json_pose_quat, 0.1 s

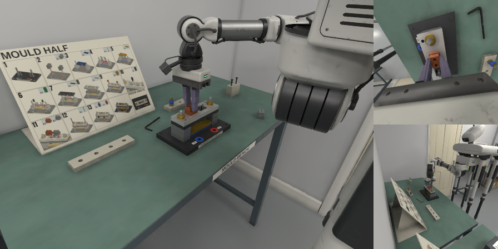R 577 -64 110, -5 -2 -100, 100 5 -6, 20. Base. Camera 137 403 418, 60 -62 -51, -70 -71 4
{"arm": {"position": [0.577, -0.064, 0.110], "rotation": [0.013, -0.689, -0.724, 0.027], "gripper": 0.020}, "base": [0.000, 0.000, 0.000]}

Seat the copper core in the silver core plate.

{"arm": {"position": [0.576, -0.065, 0.109], "rotation": [0.010, -0.692, -0.722, 0.004], "gripper": 0.000}}
